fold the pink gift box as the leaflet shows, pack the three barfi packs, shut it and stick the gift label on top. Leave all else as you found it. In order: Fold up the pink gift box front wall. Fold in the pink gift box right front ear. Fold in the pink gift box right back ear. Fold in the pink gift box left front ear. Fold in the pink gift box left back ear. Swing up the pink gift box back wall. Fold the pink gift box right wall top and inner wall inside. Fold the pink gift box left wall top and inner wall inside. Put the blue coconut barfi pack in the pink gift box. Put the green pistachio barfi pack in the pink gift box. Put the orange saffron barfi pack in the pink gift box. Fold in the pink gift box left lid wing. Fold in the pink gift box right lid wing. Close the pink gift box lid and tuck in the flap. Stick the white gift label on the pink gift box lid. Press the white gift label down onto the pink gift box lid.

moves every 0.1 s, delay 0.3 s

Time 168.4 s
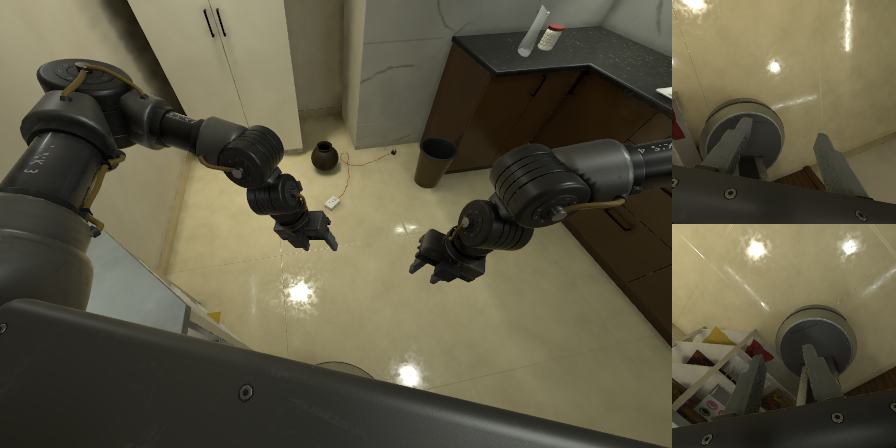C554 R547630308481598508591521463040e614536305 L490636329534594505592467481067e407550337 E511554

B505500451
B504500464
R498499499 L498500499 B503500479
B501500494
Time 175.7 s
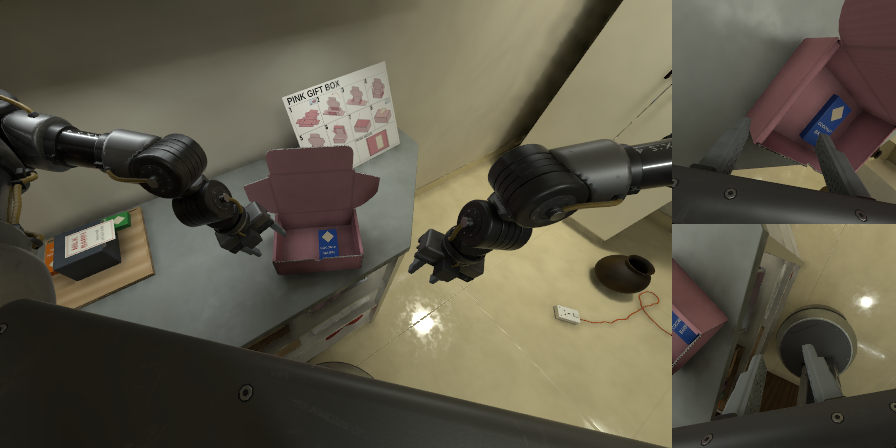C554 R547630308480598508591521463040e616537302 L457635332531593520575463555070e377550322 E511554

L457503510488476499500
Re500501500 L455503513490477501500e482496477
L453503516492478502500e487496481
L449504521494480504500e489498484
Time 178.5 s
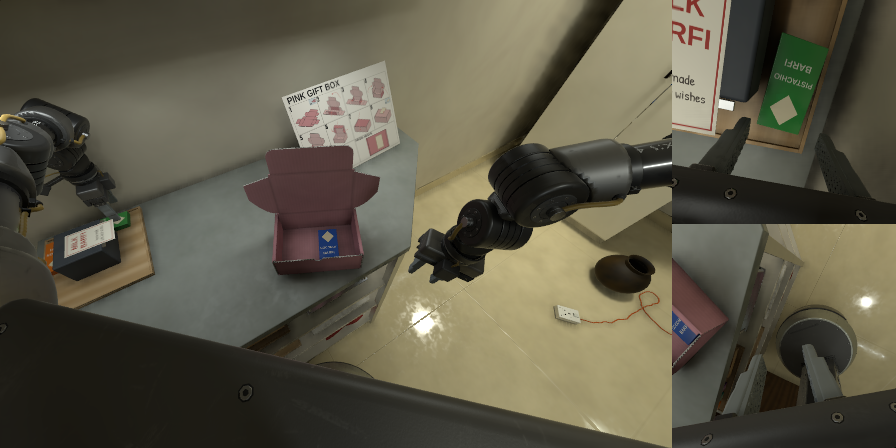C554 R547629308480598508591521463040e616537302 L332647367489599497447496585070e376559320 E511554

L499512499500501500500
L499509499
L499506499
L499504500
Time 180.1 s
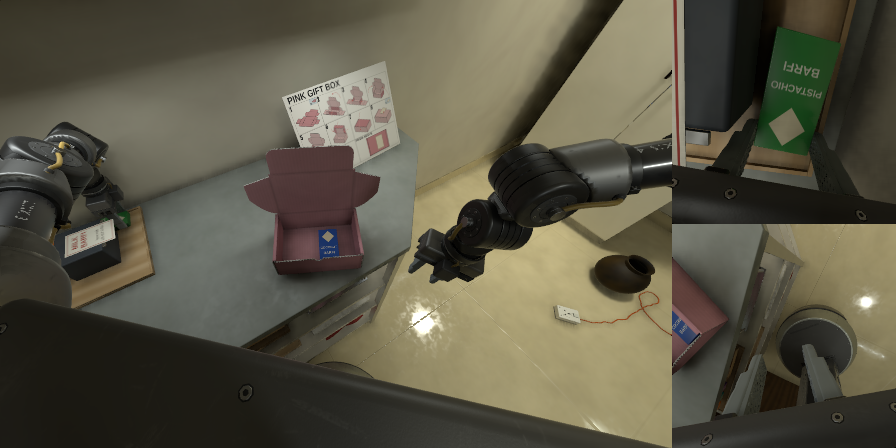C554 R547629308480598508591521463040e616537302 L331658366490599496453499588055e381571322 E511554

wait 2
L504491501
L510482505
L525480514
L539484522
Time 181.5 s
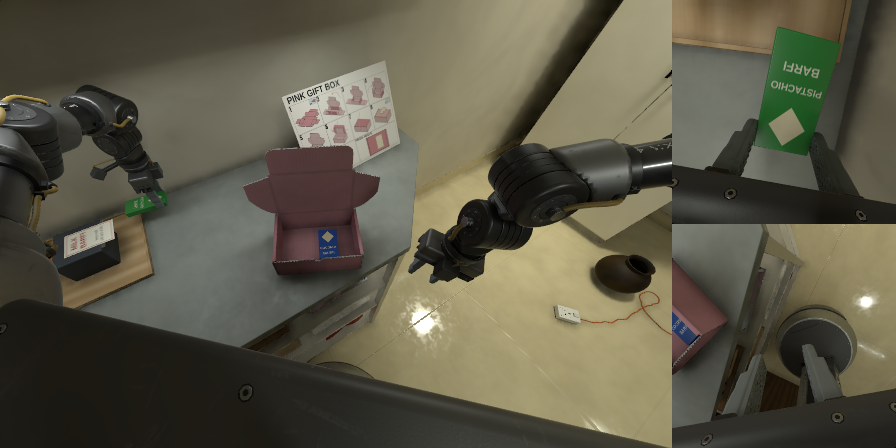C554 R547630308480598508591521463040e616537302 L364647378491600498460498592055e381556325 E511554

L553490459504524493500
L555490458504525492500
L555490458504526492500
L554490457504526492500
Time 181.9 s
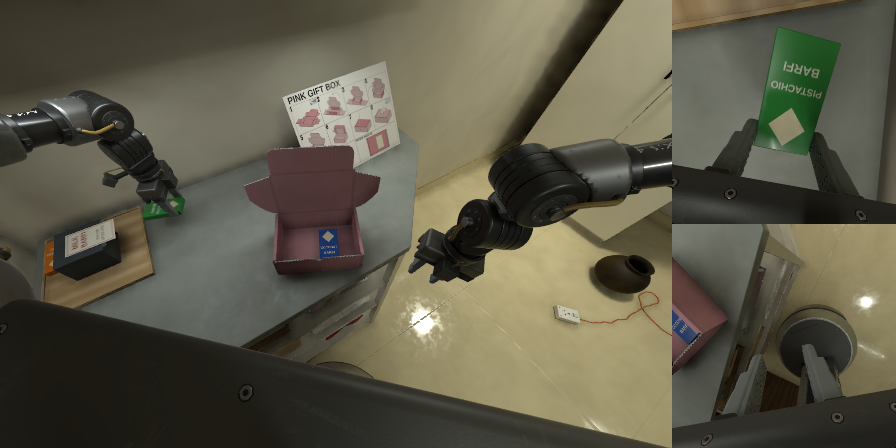C554 R547629308481598508591521463040e617537302 L383643366499600506488494599055e366551311 E511554

L553491458504525492500
L554491457504525492500
L552491460503524493500e498499498
L546492464503522494500e501498502
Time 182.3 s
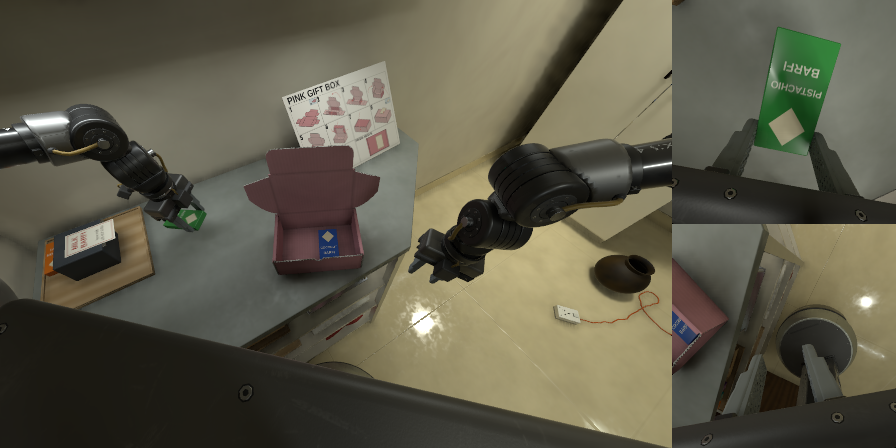C554 R547629308480598508591521463040e616537302 L405639350512599511522487597055e358550302 E511554

L534495474502516495500e502498504
L517498486
hold
hold
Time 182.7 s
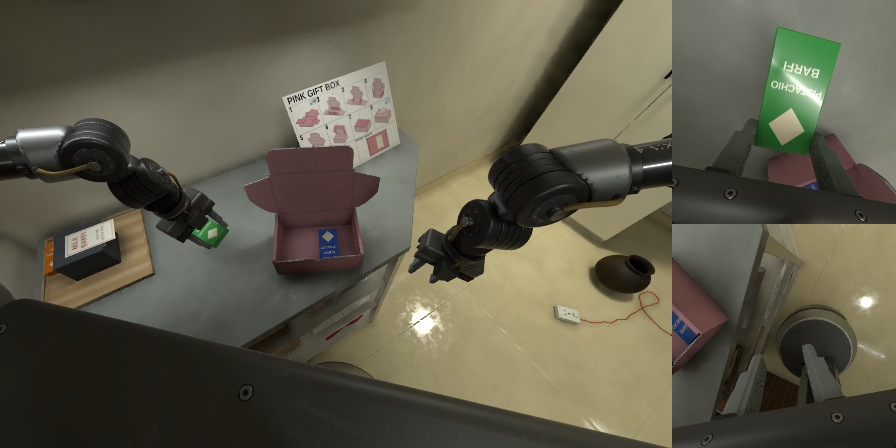C554 R547629308480598508591521463040e616537302 L424635336524597511549479584055e357550300 E511554

hold
L518500499502509501500
L536500499505518503500
L549499500507524504500
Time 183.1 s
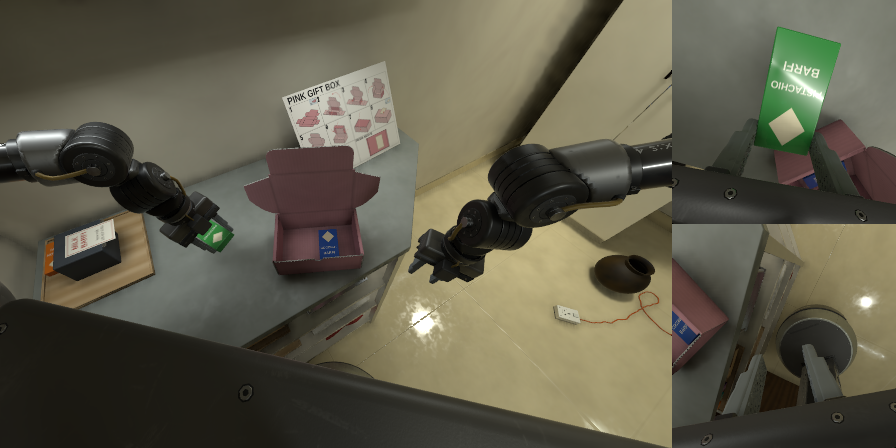C554 R547630308481598508591521463040e616537302 L427635334526596510552478583055e358550300 E511554

L553499500508526504500
L554500500508526504500
L553500499508526504500e553497544
L552499499508526504500e556495540
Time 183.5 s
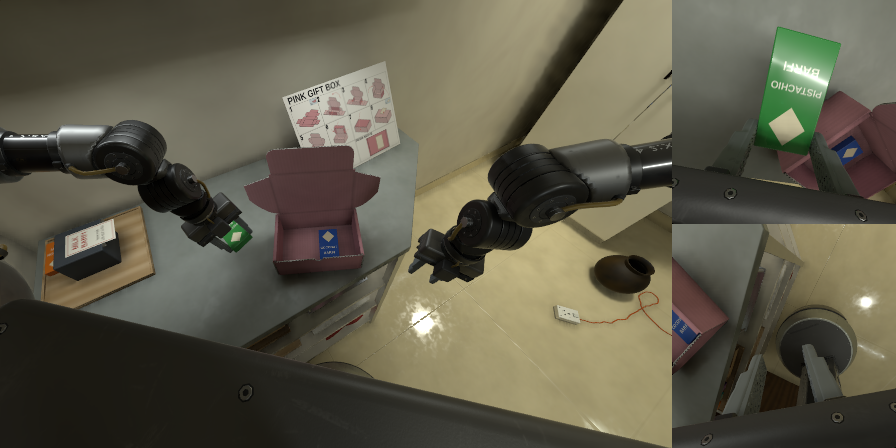C554 R547630308481598508591521463040e616537302 L441635334524596510571475566055e365550311 E511554

L552500500507526504500e558495535
L547506500506523506500
L539515500504520509500
L523531499501512516500
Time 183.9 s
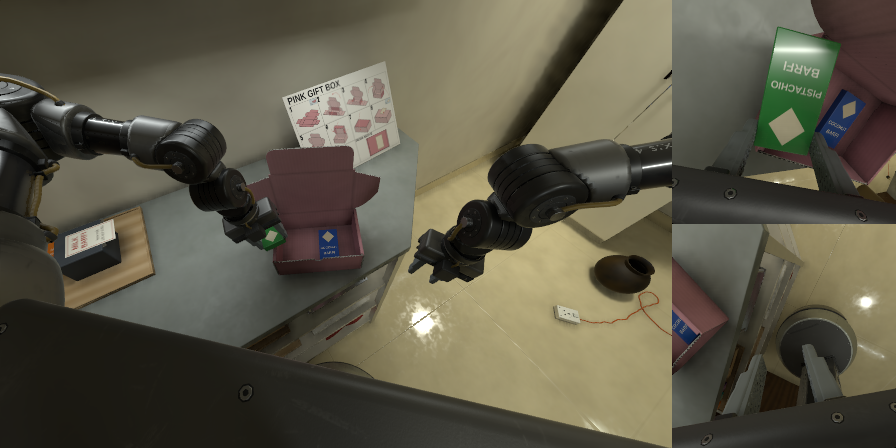C554 R547630308481598508591521463040e616537302 L462635334523597512591475533055e386550329 E511554

L509542499499504520500e573512518
L502544499500500516500e558512511
L499538500e529517503
L499527500e507517500
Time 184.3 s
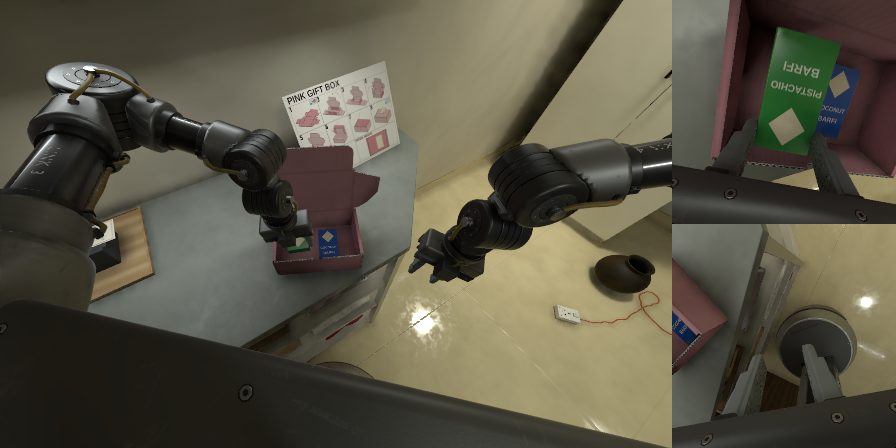C554 R547629308481598508591521463040e616537302 L475644334509599511599490510055e411551340 E511554

L498517500500500500512
L499507500
hold
hold
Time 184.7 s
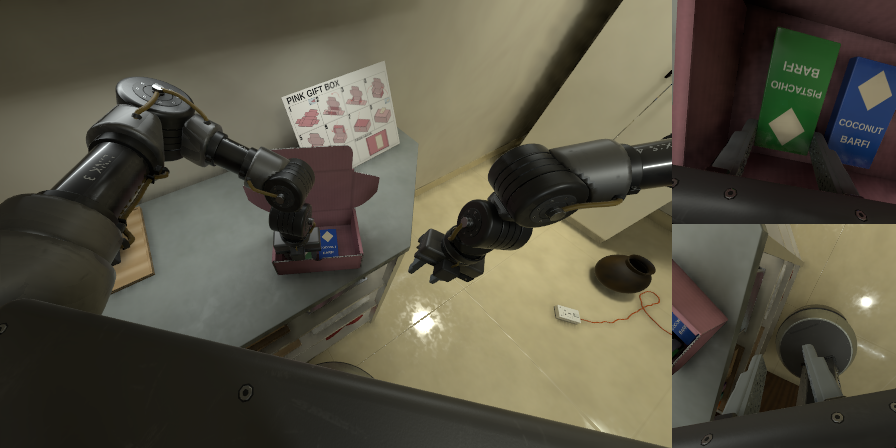C554 R547630308480598508591521463040e616537302 L475658334499599511599500510055e426558343 E511554

hold
hold
hold
hold
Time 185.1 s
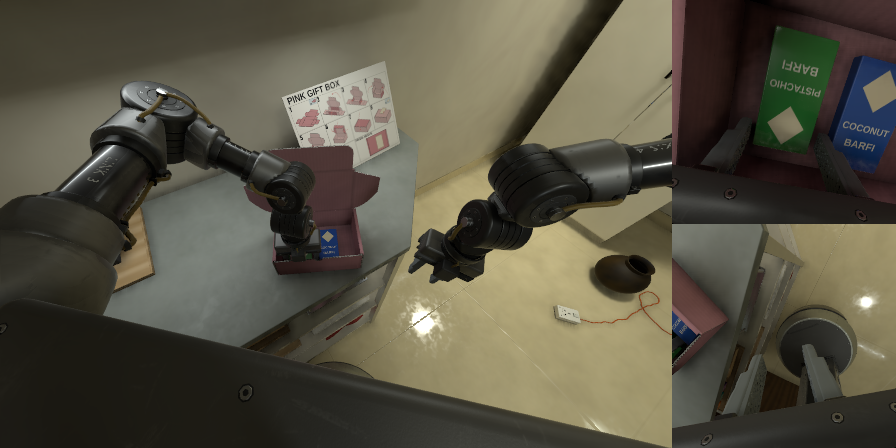C554 R547630308480598508591521463040e616537302 L475659334498599511599501510067e427559343 E511554

L500482500500500499500
L500463500500500497500
L499449500501500489500
L495449500501499481503
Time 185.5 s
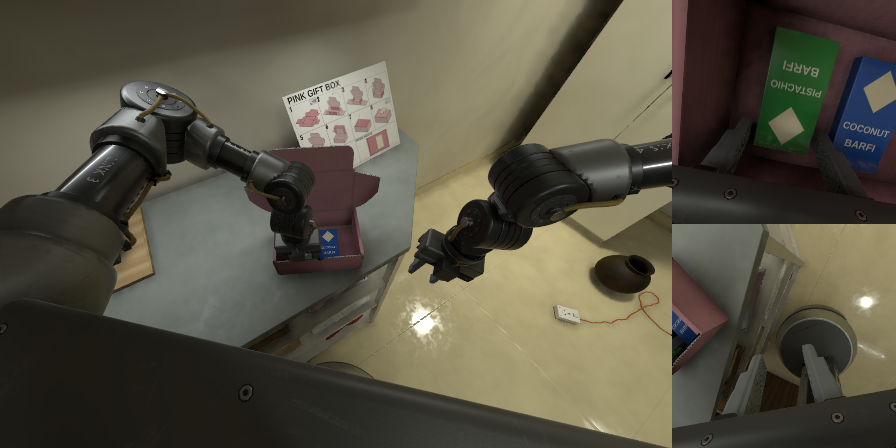C554 R547630308481598508591521463040e616537302 L475659334499599511599500510067e427559342 E511554

L479460502501494478500
L461475504500489480500e404497461
L446490506498484483500
L440498507497481485500
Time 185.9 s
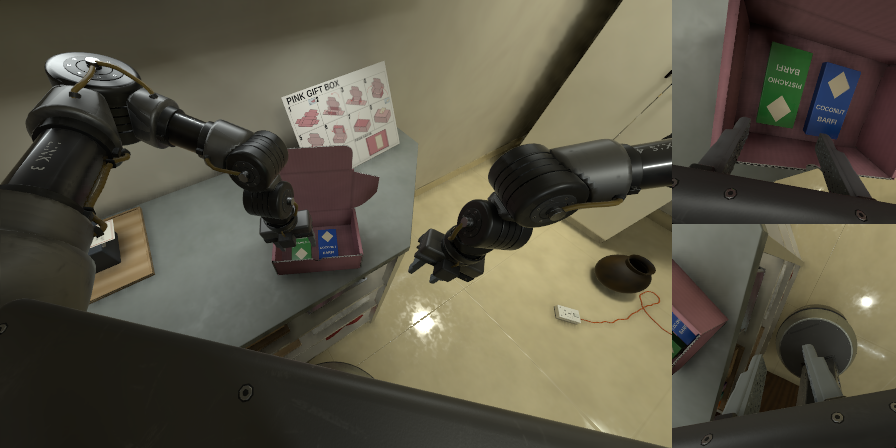C554 R547630308480598508591521463040e616537302 L474640334516598512598483511070e412549341 E511554

L437502506497480486500
L437501507497481487500
L435501509498485490500
L435500512499489495500
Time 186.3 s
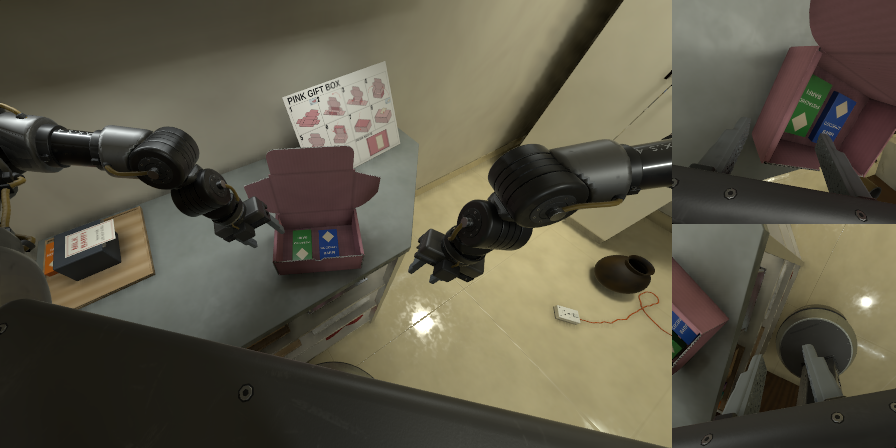C554 R547630308480598508591521463040e616537302 L453636336535592516586462533070e375550320 E511554

L436500515501495504500
L437500517502501511500
L437499519502504514500
L437499519502504514500
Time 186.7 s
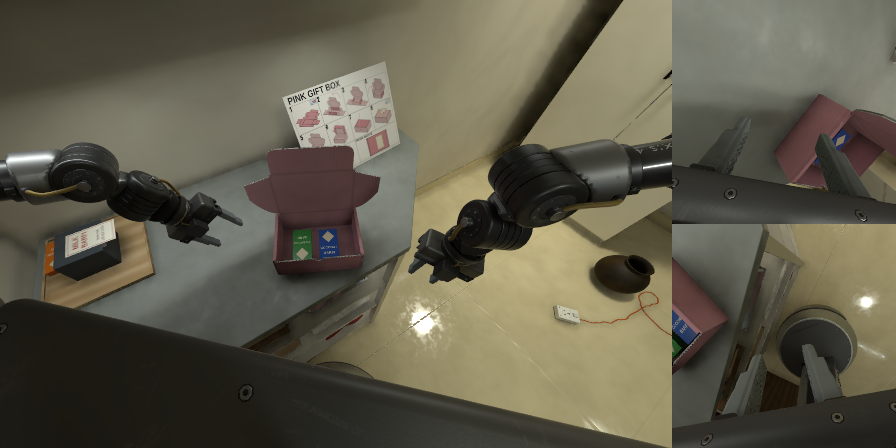C554 R547630308480598508591521463040e617537303 L427636340541588522573453549070e353553293 E511554

L437499519502504514500
L437499518502505515500
L437499519503505515500
L438499519503504515500
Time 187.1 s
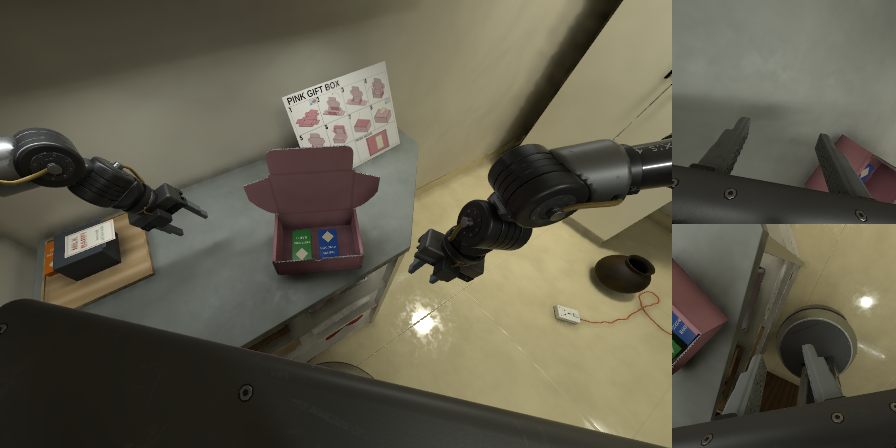C554 R547630308480598508591521463040e616537302 L401636347526594523583466544070e349552284 E511554

L437500519503504516500
Re499500500 L436499519502505516500e502496505
L436499518502505515500
L437498514502504514500
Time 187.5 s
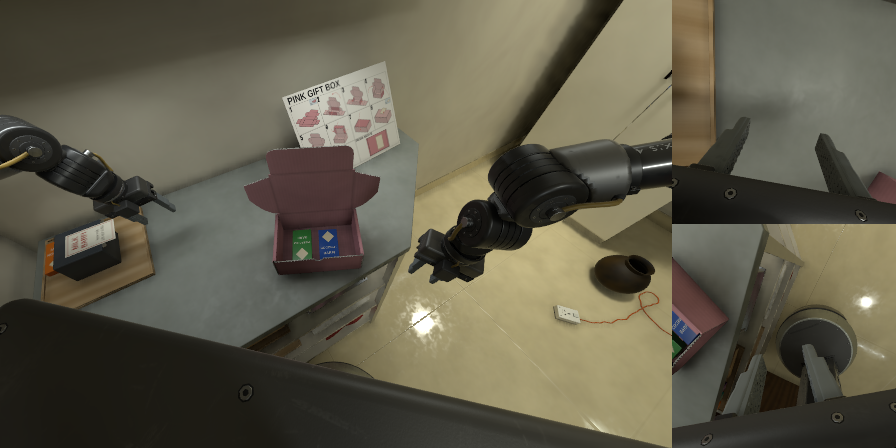C554 R547630308480598508591521463040e616537302 L375636354509596525591481538070e348551282 E511554

L439499501499500509500
L442499488495496502500
L445499475492493496500
L449499467490492494500
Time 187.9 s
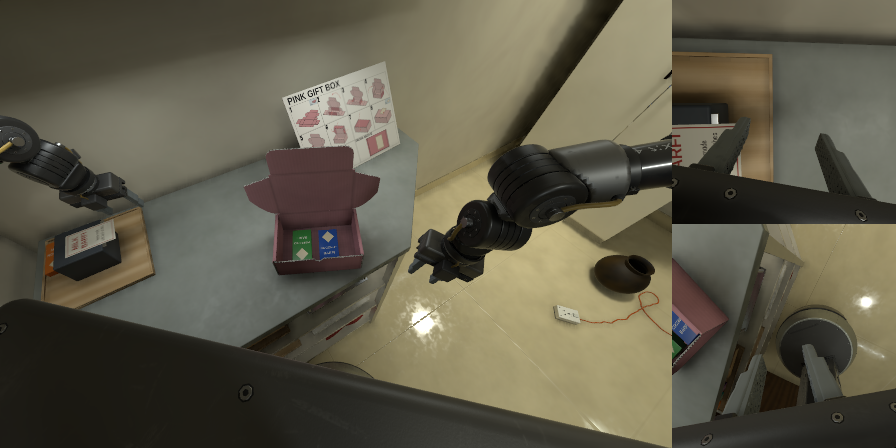C554 R547630308481598508591521463040e616537302 L350635360493596527595498532070e349551283 E511554

L450499466491492493500
L450500469494492494500
L449502476501492498500
L447504481506493503500
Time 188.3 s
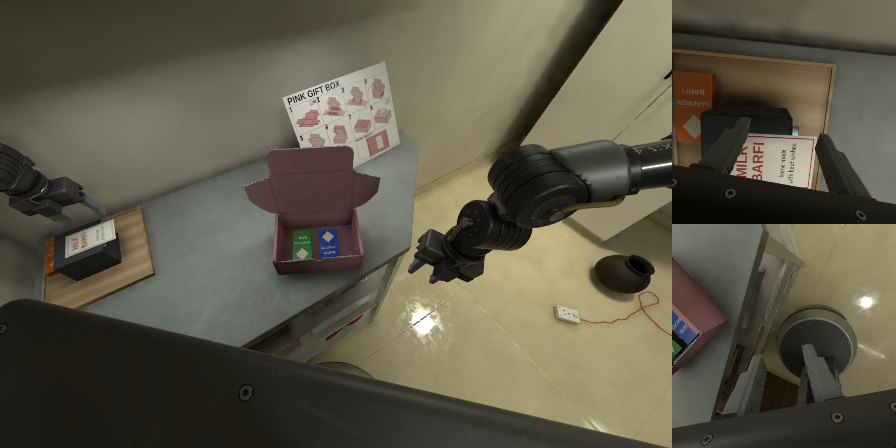C554 R547630308480598508591521463040e616537302 L327635349496599516591497541070e348551282 E511554

L449505485509494504500
L455504488509495504500
L473502494
L490501499502498502500
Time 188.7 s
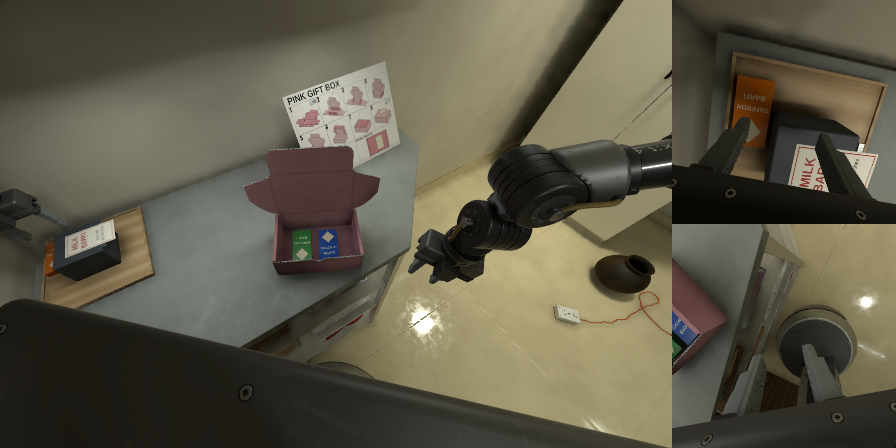C554 R547630308480598508591521463040e616537302 L307636340497598518586494550070e349552283 E511554

hold
hold
hold
L500510503500501503497
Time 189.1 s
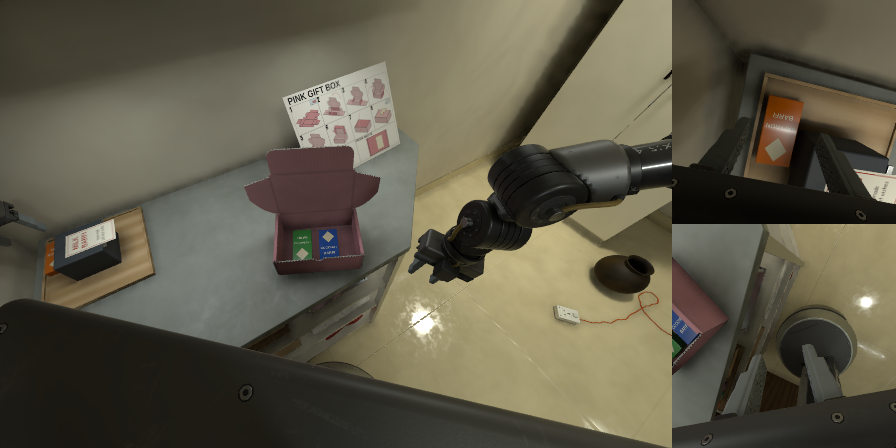C554 R547630308481598508591521463040e616537302 L297637337493597524585493553070e349554282 E511554

L500520506499501506500
L500527508499501505500
L498527508
L497527507
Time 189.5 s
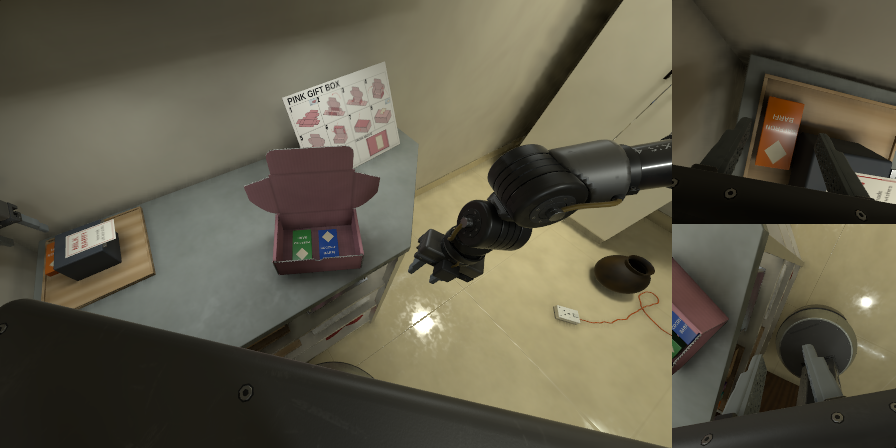C554 R547630308481598508591521463040e616537303 L297640338490597524585495553067e348554282 E511554

L496526506
L497522505
L498516504
L498510503
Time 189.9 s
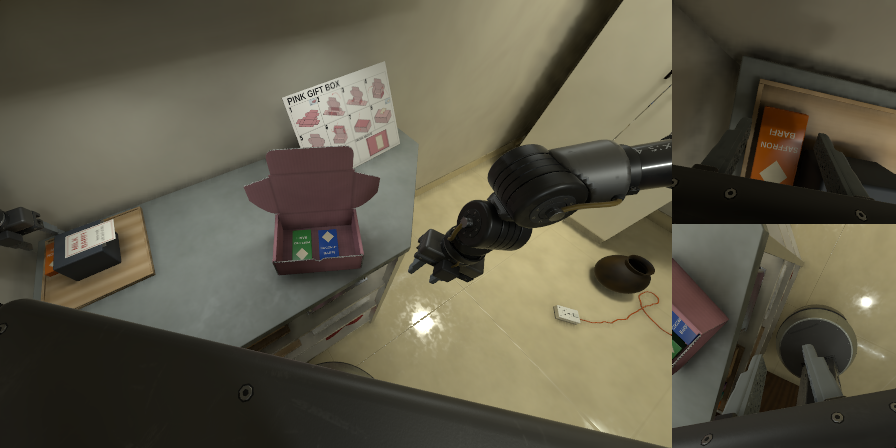C554 R547630308480598508591521463040e616537302 L296651341488597523585498552067e350559286 E511554

L499507502
L500505501
L499504500
L499502500
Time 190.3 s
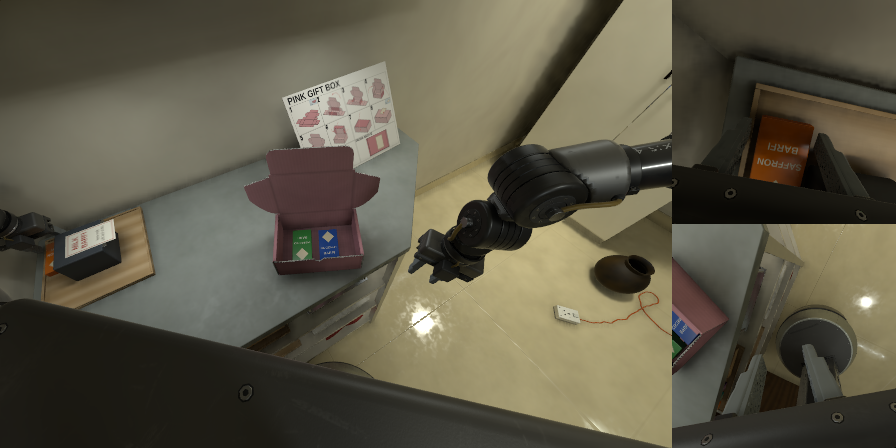C554 R547630308481598508591521463040e616537302 L295657343488596523585498552067e354565292 E511554

hold
hold
hold
hold
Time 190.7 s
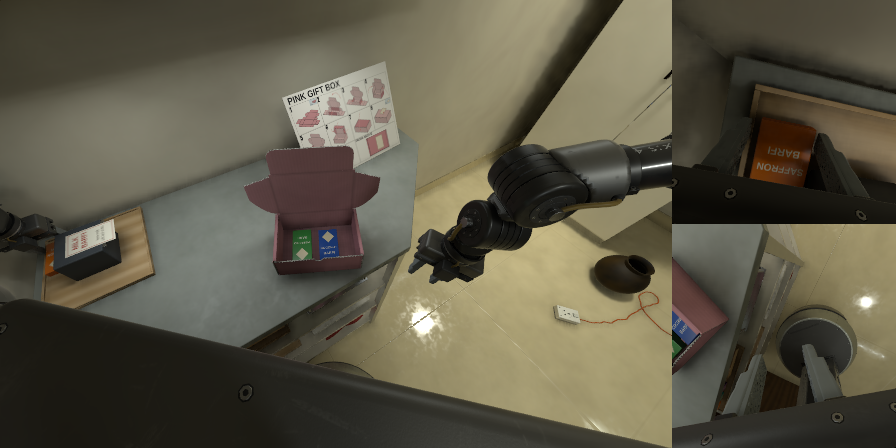C554 R547630308481598508591521463040e616537302 L295658343488596523585498552067e355568293 E511554

L500499500500500500460
L500500500500500500460
L500500500500500500460
L500500500500500500460
L500500500500500500490
L500500500500500500490
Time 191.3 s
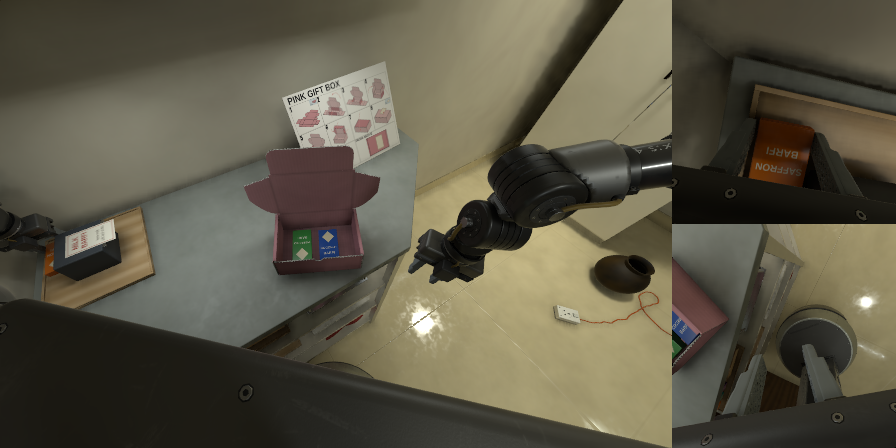C554 R547630308481598508591521463040e616537302 L295658343488596523585498552056e355568293 E511554

L500500500500500500490
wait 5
L502489497
L503478495
L504466492
L507460490
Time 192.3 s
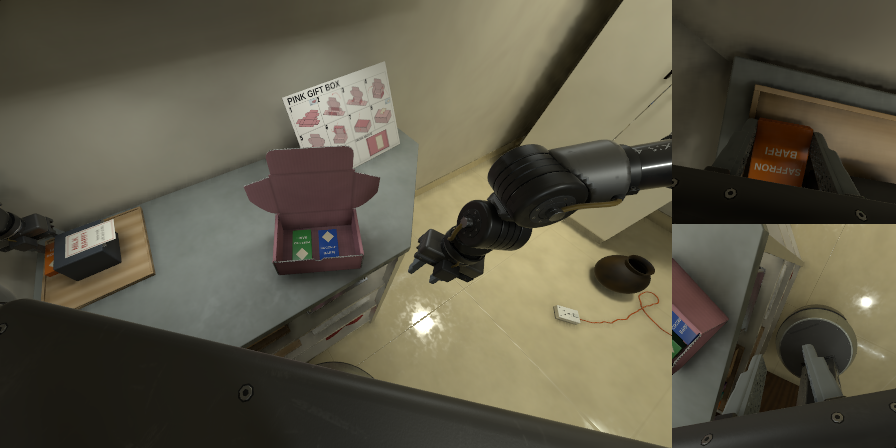C554 R547630308480598508591521463040e616537302 L295658343488596523585498552055e355568293 E511554

L511455490499499499500
L518455493498498497500
L532468505494495491500
L546485519490492487500
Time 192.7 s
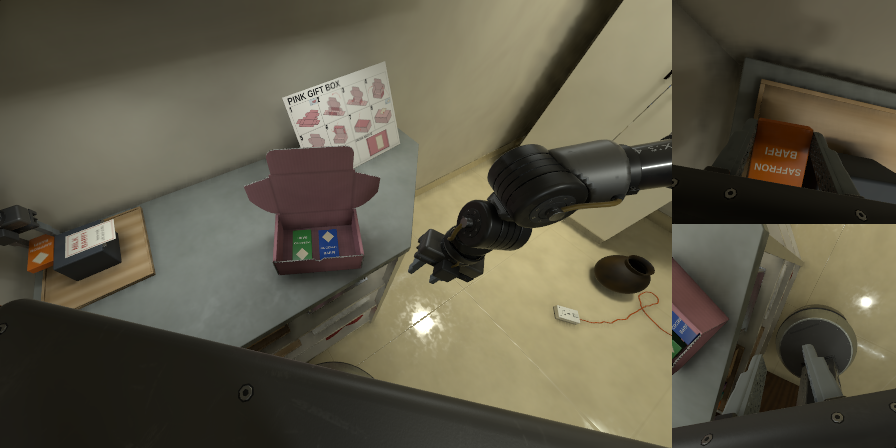C554 R547630308481598508591521463040e616537302 L297645340487596524585499552055e350557284 E511554

L555496528490492489500
L558500530492492494500
L554500524497494502500
L551500520501495508500
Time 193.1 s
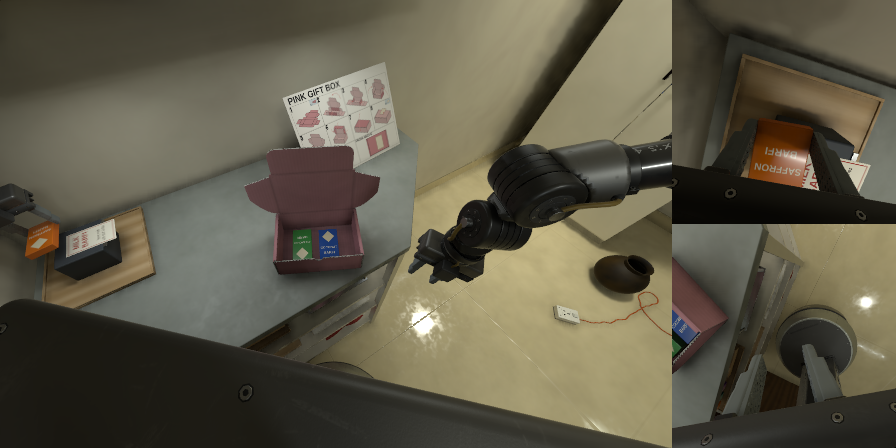C554 R547630308481598508591521463040e616537303 L311634344497599515580493559055e350552285 E511554

L551499518504496512500
L556500519504496514500
Re499500500 L560501516503494507500e507497514
L563501509502489496500
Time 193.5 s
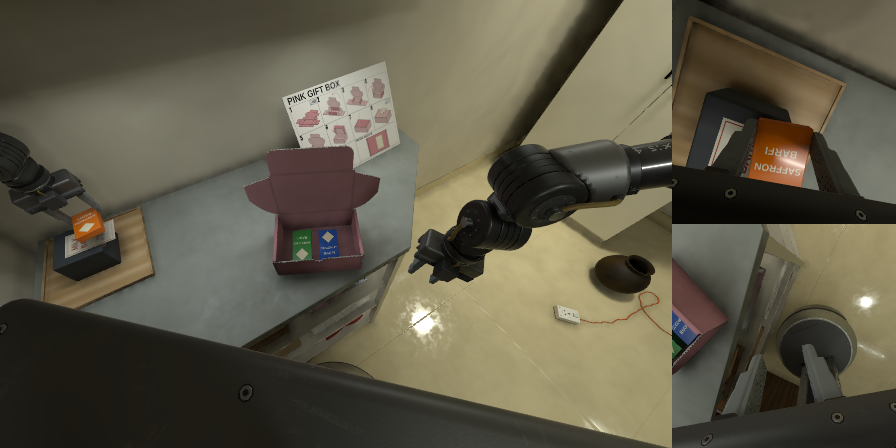C554 R547630308481598508591521463040e616537303 L332634354491599512575499566055e351552289 E511554

L562500499501484487500
L562501490500482482500
L561501487500481480500
L562501487501481479500
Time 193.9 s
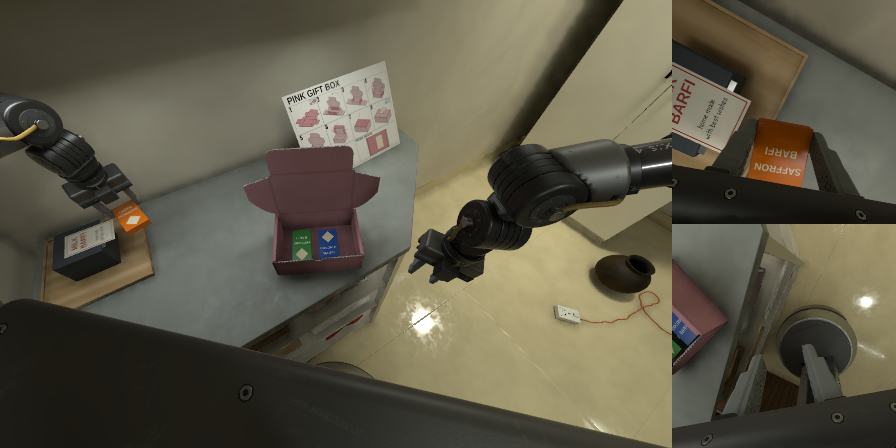C554 R547630308480598508591521463040e616537302 L356634358485598514567500575055e352551291 E511554

L563501488501481479500
L565501488501481479500
L564501488500481479500
L563501487500482479500
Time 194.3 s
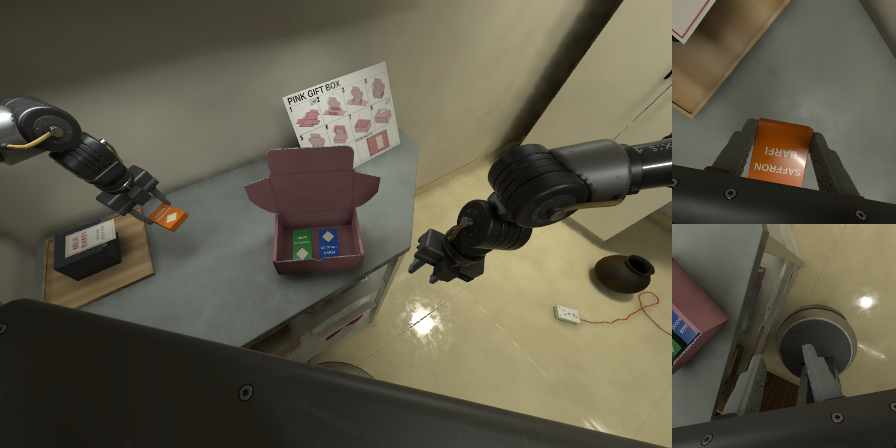C554 R547630308481598508591521463040e616537302 L381635355506599515543484589055e353552292 E511554

L564501487501481478500
L563501488501481479500
L559501489501483480500e500504500
L554500490501485482500
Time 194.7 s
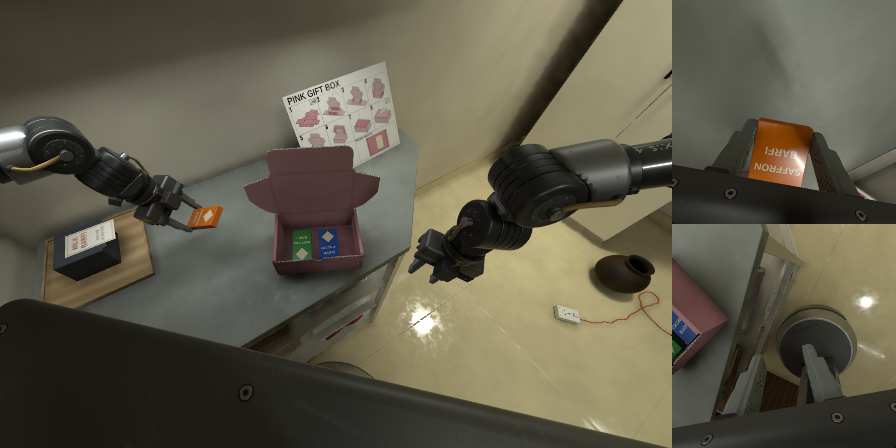C554 R547630308481598508591521463040e616537302 L407636350528594521513475596055e351554289 E511554

L538500493501489487500
L518500496500494493500
hold
hold
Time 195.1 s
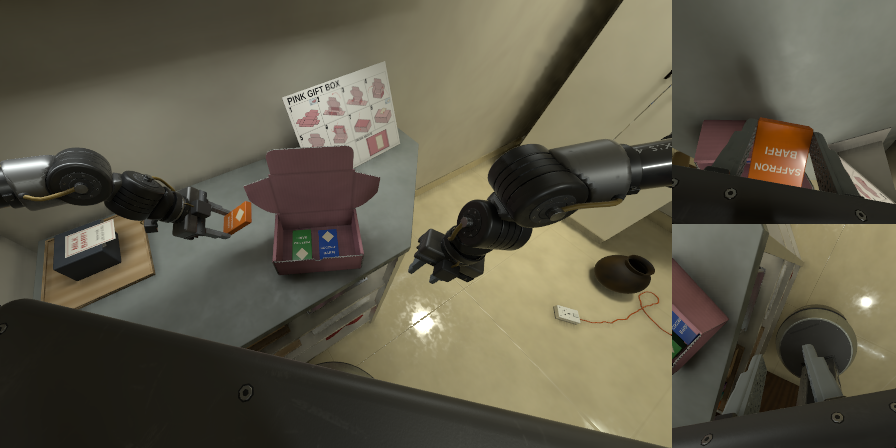C554 R547630308480598508591521463040e616537302 L429636346545584531484474595055e351556289 E511554

hold
hold
hold
L502499501 B500500501
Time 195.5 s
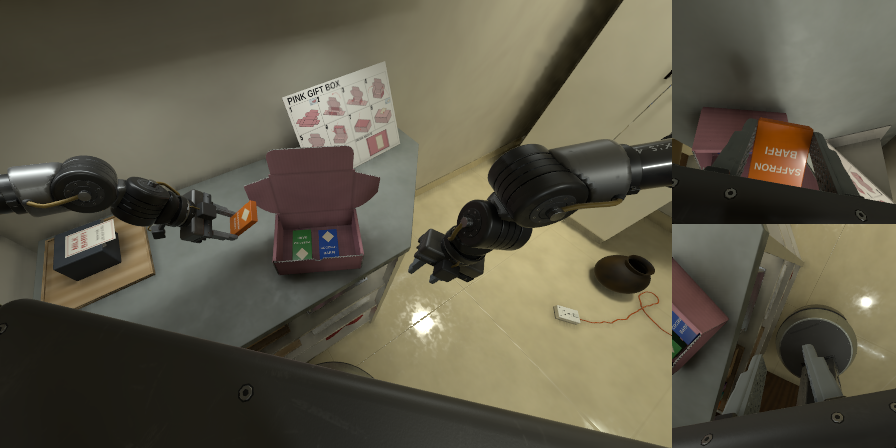C554 R547630308481598508591521463040e616537302 L432636345547582532480475595055e352557289 E511554

R499500500 L502500502 B499500503
R498500501 L503500503501501500500 B498500506
R497500501500499500500 L504500504 B497500508
R496499501 L506499506500501500500 B496500511
R496499502500498500500 L508499508500502500500 B495500514
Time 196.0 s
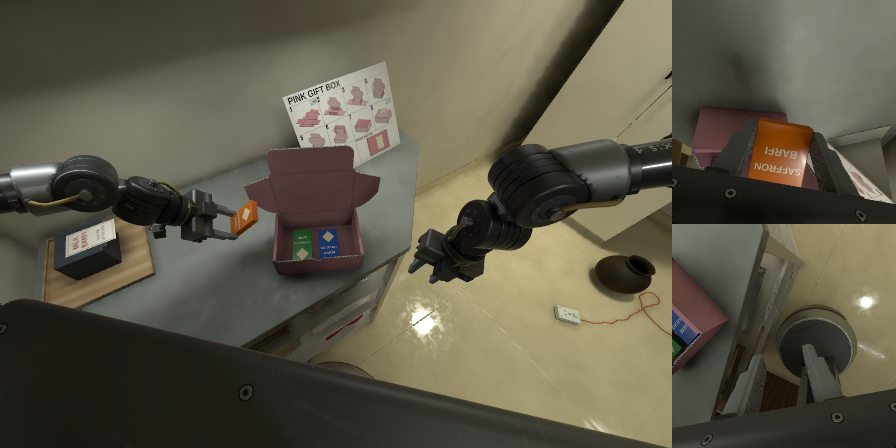C554 R547630308480598508591521463040e616537302 L432636346547582532480475595055e352557290 E511554

R496500502 L510499510500502500500 B495500516
R496500502 L513499511500503500500 B494500518
R497500501500499500500 L516499513500503500500 B494500519
R497500501 L518499515500503499500 B493500521
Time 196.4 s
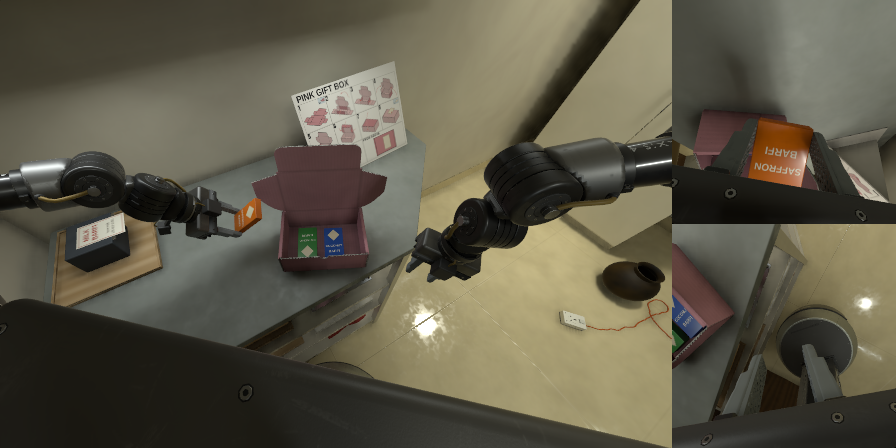C554 R545630309480598508591521465040e615537303 L434636348547582532482474595055e353558293 E511554

R498500501500499500500 L520499515500504500500 B492500522
R498500501 L521500515500504500500 B492500523
L523499515501504500500 B492500523
R499500500 L524499516500505500500 B492500524
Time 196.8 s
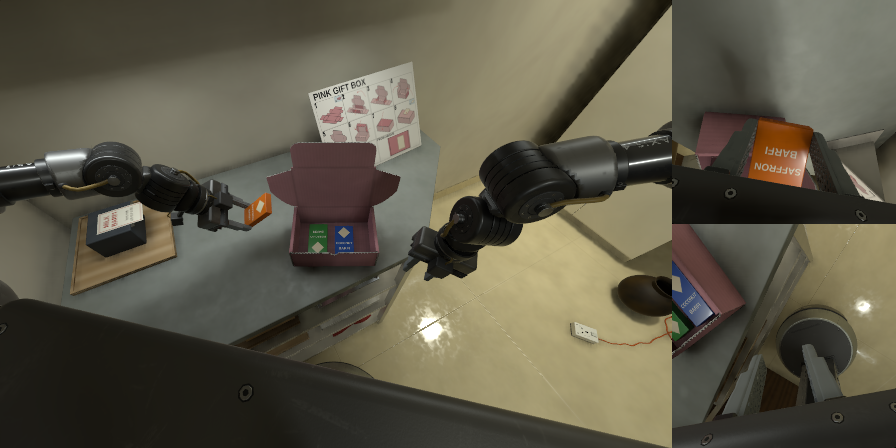C554 R544630310480598507592521466040e614537304 L440636353549582529486474596055e358559300 E511554

L525499516500505500500 B492500523
L525499516500505500500 B492500523
L526499515500504499500 B493500522
L525499513500504500500e521500520 B493500521
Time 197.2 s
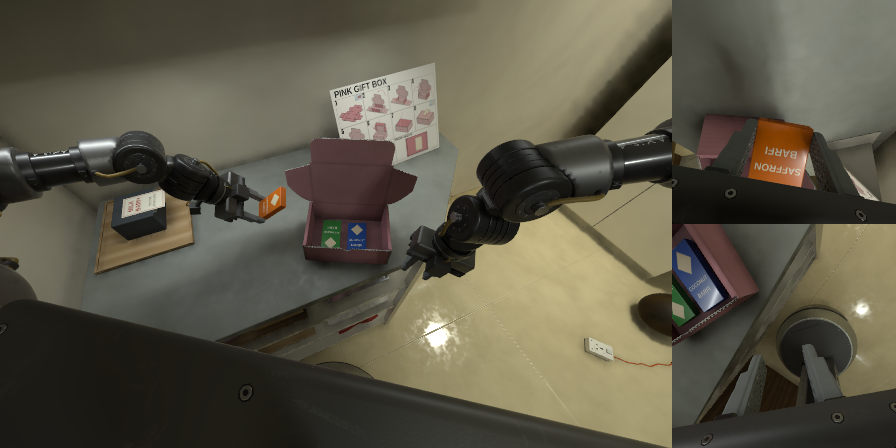C554 R543630310480598507592521466040e613537304 L449636360550582526492474596055e365561309 E511554

R502500499 L525500512500505500500e521499519 B493500519
R503500499 L523500511501505500500e520499517 B494500517
R503500498 L522499510501504500500 B495500515
R503500499500501500500 L520499508500503500500 B496500513
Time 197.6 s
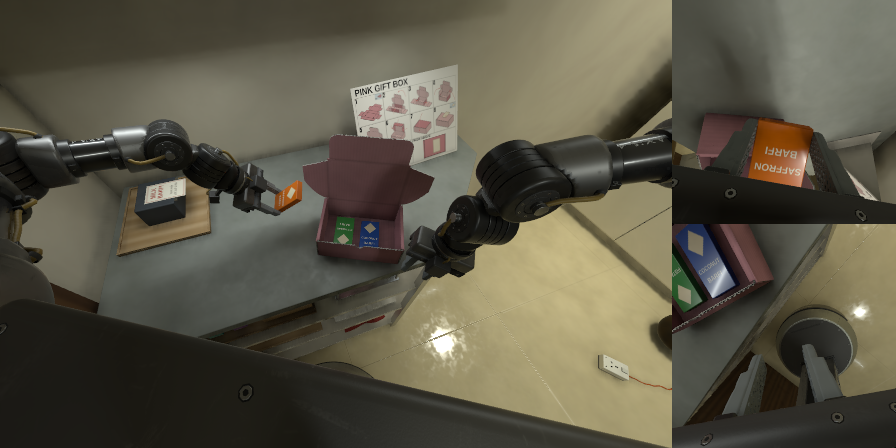C554 R543630310480598507592521467040e613537305 L460636366552582523498475597055e373562318 E511554

R504500498 L518499506500503500500 B496500510
R504500498500501500500 L515500505500503500500 B497500508
R504499497500501500500 L513499503 B498500505
R504499497500502500500 L510499502500502499500
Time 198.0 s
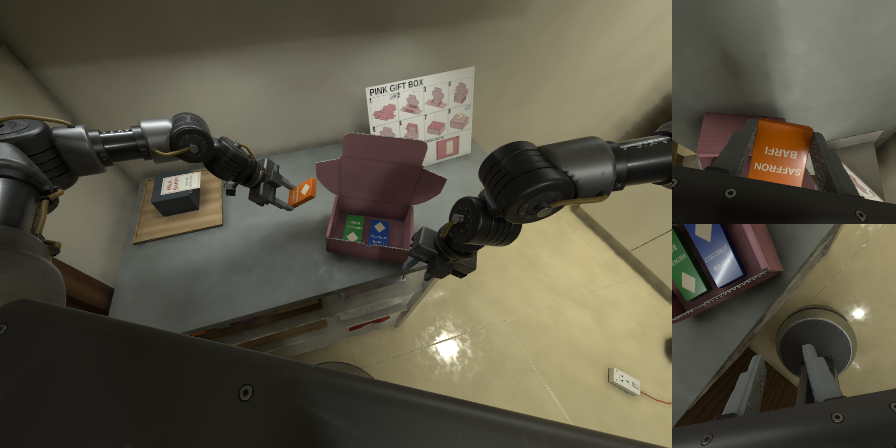C554 R544630310480598507592521466040e614537304 L468636370553582520504474596055e381562324 E511554

R504500498 L509499502
R504500499 L506500501500501500500
R503500499500501500500 L504500500
R501500499
